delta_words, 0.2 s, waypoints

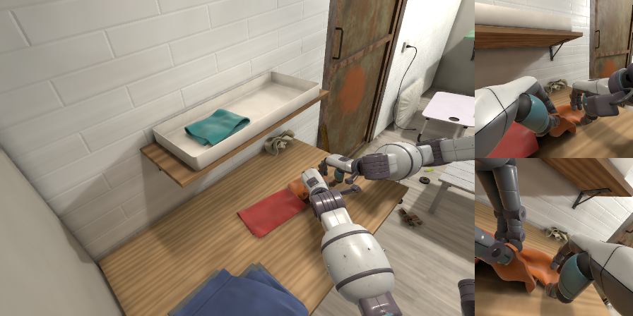R 299 797 833, -19 95 24, -39 -30 87, 33, tips 21 32 153, 30 85 154, 6 85 155. L 232 739 734, 30 81 50, 44 34 -83, 0, tips 21 -52 152, 25 -72 155, 5 -63 152. Base. Camera 844, -7 61 79, 99 11 0

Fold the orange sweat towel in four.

R down 7 away 1 tipaway 0 open 1t501499500i500499500m500500500 L tipaway 0t505471486i504525490m502506497 B501500500
